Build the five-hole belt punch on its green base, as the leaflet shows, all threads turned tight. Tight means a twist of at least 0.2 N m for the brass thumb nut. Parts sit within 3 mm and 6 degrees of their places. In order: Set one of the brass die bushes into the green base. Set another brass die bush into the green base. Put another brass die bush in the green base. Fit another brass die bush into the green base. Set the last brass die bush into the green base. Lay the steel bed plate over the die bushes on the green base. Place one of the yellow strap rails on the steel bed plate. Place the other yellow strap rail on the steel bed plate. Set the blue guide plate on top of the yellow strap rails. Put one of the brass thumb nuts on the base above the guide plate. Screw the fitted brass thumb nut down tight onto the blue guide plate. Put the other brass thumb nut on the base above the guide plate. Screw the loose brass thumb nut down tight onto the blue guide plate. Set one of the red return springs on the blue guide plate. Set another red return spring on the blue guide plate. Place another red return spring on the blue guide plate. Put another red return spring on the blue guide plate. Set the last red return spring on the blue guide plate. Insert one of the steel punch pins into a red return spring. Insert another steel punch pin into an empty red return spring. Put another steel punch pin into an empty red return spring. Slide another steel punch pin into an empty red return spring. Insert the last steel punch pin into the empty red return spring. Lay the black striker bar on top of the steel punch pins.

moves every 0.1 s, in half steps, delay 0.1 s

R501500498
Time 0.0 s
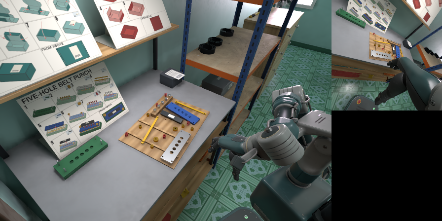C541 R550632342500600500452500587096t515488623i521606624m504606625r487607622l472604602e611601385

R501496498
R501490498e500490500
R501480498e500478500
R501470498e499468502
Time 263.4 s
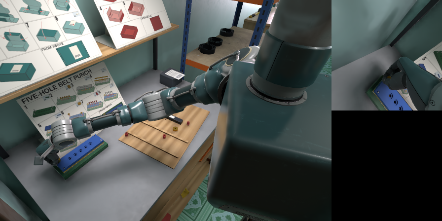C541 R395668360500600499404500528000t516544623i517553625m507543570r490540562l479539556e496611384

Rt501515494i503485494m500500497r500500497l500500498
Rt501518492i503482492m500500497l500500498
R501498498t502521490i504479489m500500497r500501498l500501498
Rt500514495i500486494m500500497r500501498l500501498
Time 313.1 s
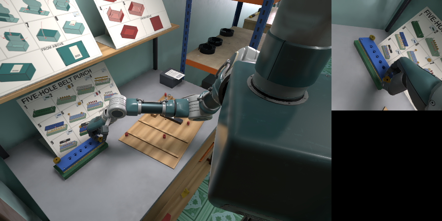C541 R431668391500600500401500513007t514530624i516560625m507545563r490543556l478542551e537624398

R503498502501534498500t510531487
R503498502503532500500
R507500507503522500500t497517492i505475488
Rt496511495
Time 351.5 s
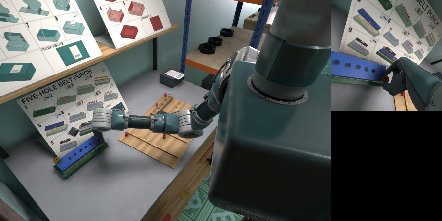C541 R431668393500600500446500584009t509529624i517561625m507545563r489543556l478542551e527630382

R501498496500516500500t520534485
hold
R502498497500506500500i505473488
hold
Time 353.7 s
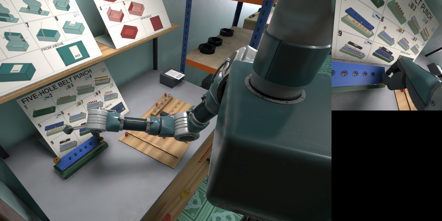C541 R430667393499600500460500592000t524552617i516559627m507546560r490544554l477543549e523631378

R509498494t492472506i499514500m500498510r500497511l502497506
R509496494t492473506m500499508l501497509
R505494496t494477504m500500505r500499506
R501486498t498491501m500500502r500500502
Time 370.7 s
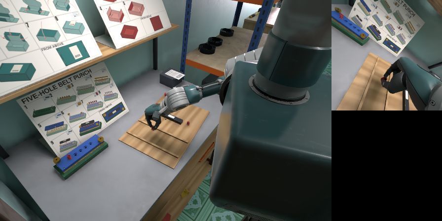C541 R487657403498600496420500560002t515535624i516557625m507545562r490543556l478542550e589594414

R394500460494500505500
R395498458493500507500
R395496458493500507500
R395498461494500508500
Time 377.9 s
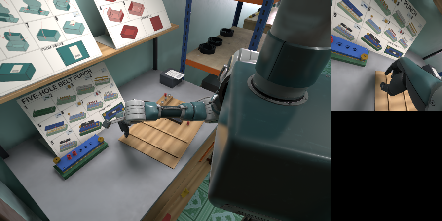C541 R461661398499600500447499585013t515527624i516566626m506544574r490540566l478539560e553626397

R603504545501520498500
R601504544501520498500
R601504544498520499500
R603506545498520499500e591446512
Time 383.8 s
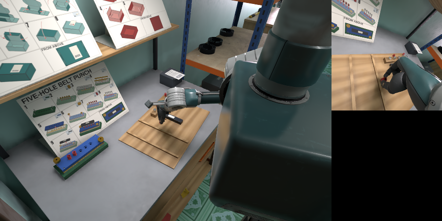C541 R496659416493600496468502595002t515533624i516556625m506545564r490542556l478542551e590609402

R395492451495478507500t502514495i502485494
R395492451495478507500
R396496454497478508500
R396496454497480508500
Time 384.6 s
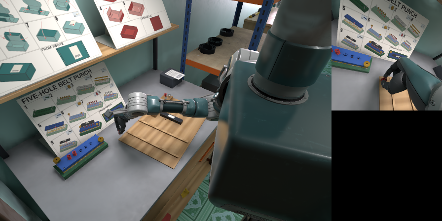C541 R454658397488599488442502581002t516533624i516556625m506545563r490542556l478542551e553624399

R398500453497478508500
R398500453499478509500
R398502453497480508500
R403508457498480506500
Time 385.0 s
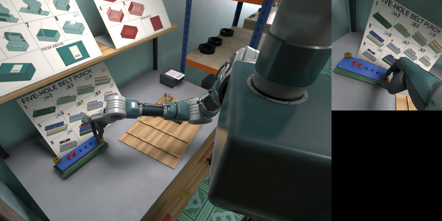C541 R429658387485598484428500569002t516533624i516556625m506545563r490542556l478542551e535626394

R431528469498486506500
R465544483499494504500
R492534494
Rt502512497i502488496r500501499
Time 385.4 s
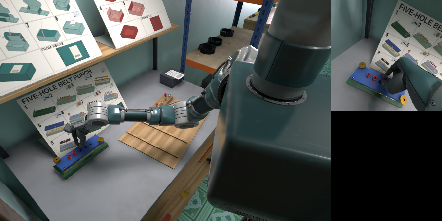C541 R413663380484597481421499561002t516533624i516556625m506545563r490542556l478542551e523626389

R503502500500500500500t501507498i501493498
Rt501506499i501495499
Ri501494498m500500501r500500501
Rl501500501
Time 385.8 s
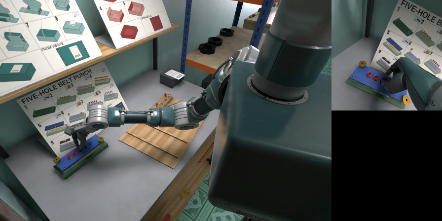C541 R413665380484597481421499561003t516533624i516557626m506545563r490543556l478542551e523626388

hold
R504498498
R507498497
hold
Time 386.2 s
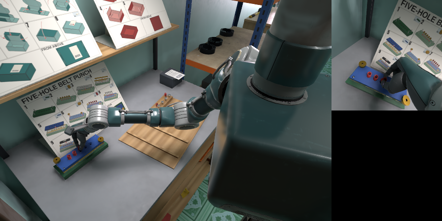C541 R413665380483597481421499561003t516533624i516557626m506545564r490543557l478542552e523626388

hold
hold
Rt501508497i501492497
Rt501509497i501491497
Rt501510497i501490497r500500499l500500499
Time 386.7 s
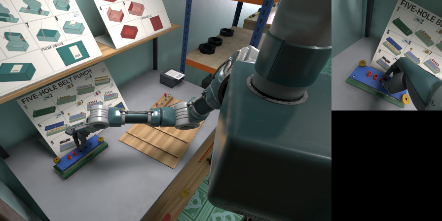C541 R414665380484597481421499561003t516533624i516556625m506545564r490543557l478542552e524626388

Rm500500499
Ri502490497
hold
hold
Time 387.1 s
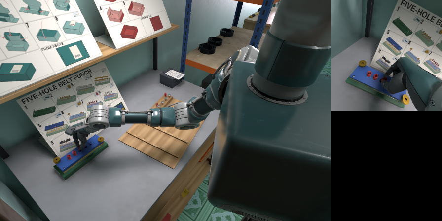C541 R414665380484597481421499561002t516533624i516556626m506545563r490543556l478542551e524626388

Rt501512497i501488496
hold
hold
Rt502512496i502488495
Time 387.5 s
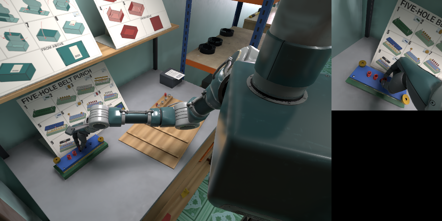C541 R414665380483597481421499561002t515533624i516556626m506545563r490543556l478542551e524626388

hold
hold
hold
R502500497500500503500
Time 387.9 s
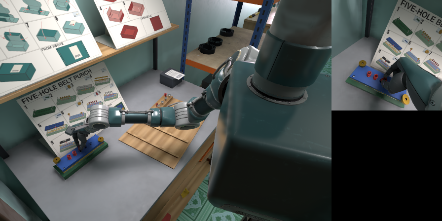C541 R414665380483597481421499561002t516533624i516556625m506545563r490543556l478542551e524626388

R502502497
R502502497
R500502497
R501504498
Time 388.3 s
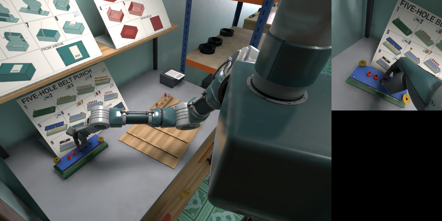C541 R414665380482597481421498561002t516533624i516556625m506545563r490543556l478542551e524626388

R501504498502500501500
R503504500504500498500
R502502497509500494500
R499500494515500489500
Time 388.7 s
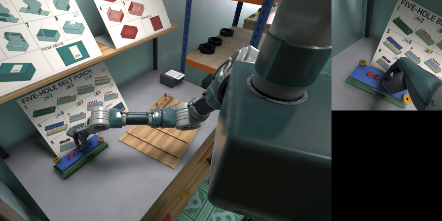C541 R414666380483597482421497561002t516533624i516556625m506545563r490543556l478542551e524627388

R495500489520500485500
R494500488524500483500
R494500488523500482500
R497498491515500489500
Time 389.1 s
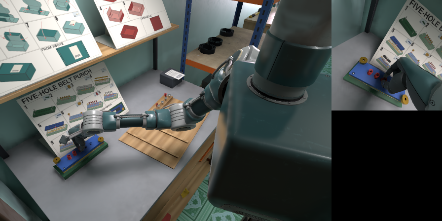C541 R413667380492600495421497561002t516533624i516556625m506545563r490543556l478542551e518625385

hold
hold
R503498500500500500500
R501498498t501509497i502491497
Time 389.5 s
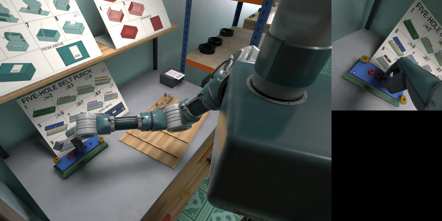C541 R413667379498600502420497561002t516533624i516556625m506545563r490543556l478542551e515625384

Rt500503499i500497499
Rt500499500i500501500
Rt500499500
Rt500498500i500502500
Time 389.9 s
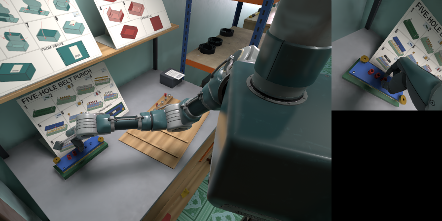C541 R413667379498600502420497561004t515532624i516557626m506545563r490543556l478542551e515625384

Rt500498500i499502500
Rt500497500i499503500
Rt500498500i499505500m500499503r500499502l500499502
Rt500501500m500500504r500497504l500499503
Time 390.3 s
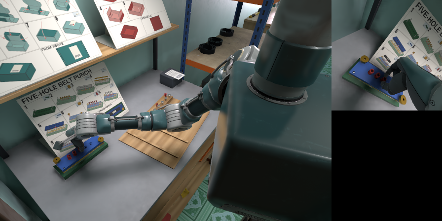C541 R413667379498600502420497561008t515530624i516560626m506545563r490543556l478542551e515625384

Rt500501500m500497505r500498506l501497504
Rm500499507r500499503l501499505
Rm500501504r500500502
Rm500501504r500500502l500500503
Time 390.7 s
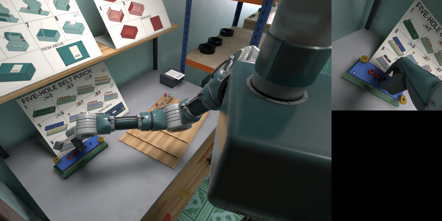C541 R413667379498600502420497561008t515530624i515564626m507542569r490540561l479539556e515625384

hold
Rm500500502r500500502l500500502
R503494500t500497501i500503500m500500502r500500502
R508472510500498500500r500500502e502490521
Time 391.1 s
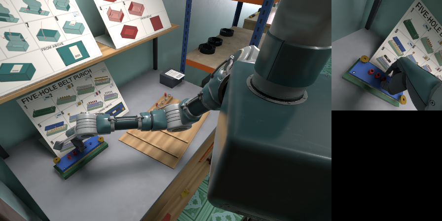C541 R413667379498600502420497561009t515530624i515564626m507543573r490540564l478539559e515625384

R518452527500496500500t500498500r500500502
R536452557500494500500
R552466580500490497500
R557474593500488497500
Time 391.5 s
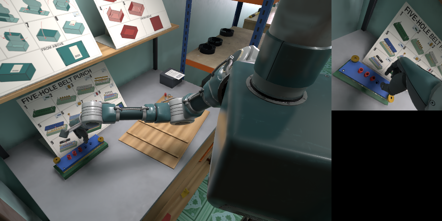C541 R418659388498600502418497558013t515527624i515567626m507543574r490540566l478539560e518623391

R558476594498486499500
R557476593500486500500e567462571
R557476593500488500500
R559476594500488497500
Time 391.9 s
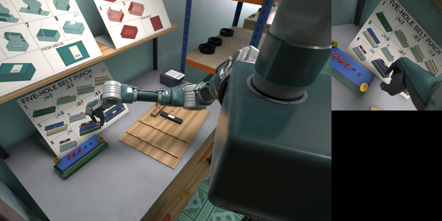C541 R430654408499600501413498549013t515527624i515567626m507543574r490540566l478539560e532617405

R559478594500488497500
R560480593500488500500
R561482594500488500500
R565488592500490500500
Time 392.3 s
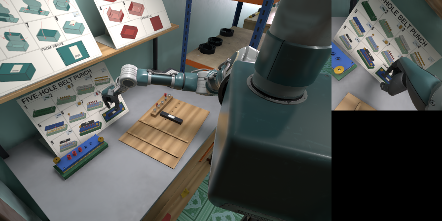C541 R441650426500600501409499542013t515527624i515567626m507543574r490540566l478539560e546607417

R566494590500490500500
R571502586500492497500
R573506585501494498500
R576514580500496500500
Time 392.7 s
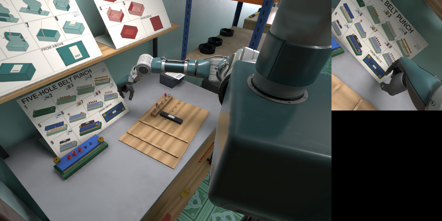C541 R457649448501600500406501535013t515527624i515567626m507543574r490540566l478539560e559595424

R577520578500496500500
R578526577
R579528575500498500500
R581528573500498500500
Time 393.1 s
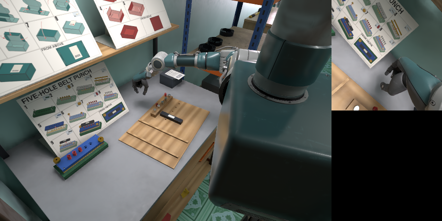C541 R472654465501600500406501533013t515527624i515567626m507543574r490540566l478539560e568586426

R581528573500498500500
R582528572501498498500
R582530572501498498500
R579528572501496498500
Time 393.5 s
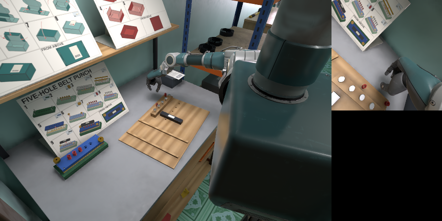C541 R489660482501600500405501531013t515527624i515567626m507543574r490540566l478539560e572586425

R574528569
R558532550
R538536529
R519524511
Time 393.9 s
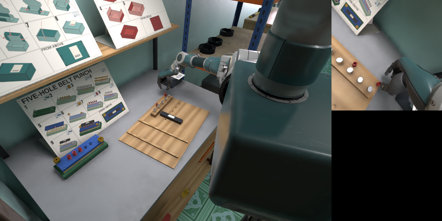C541 R503667495500600500405501530013t515527624i515567626m507543574r490540566l478539560e567593424

hold
hold
R501496496500500500500
hold
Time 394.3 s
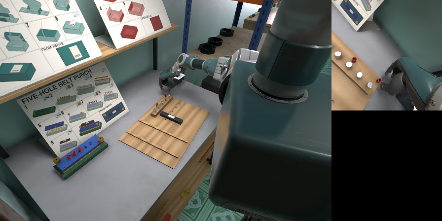C541 R504669496501600500405501530013t515527624i515567626m507543574r490540566l478539560e564595423

hold
hold
hold
R503494495
hold
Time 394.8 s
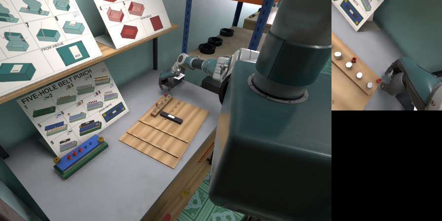C541 R504669496501600500405501530013t515527624i515567626m507543574r490540566l478539560e564595423

R502494494
R502496494
hold
hold
R503516492
